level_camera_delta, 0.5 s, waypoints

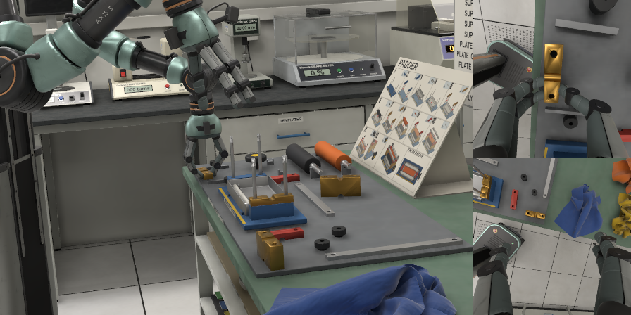R -35 196 1242, 31 95 -2, 45 -17 -87, 126, tips 0 -75 146, 12 74 147, -12 74 147. L -102 482 1912, 0 100 0, 96 0 27, 18, tips 0 17 145, 12 -18 146, -12 -17 146. Base. Camera 1332, -1 23 97, 100 5 0

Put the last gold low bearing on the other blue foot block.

R500500500t500500500i500500500m500500500 L517416479500472500485t500473486i500520492m500520492 B500500500
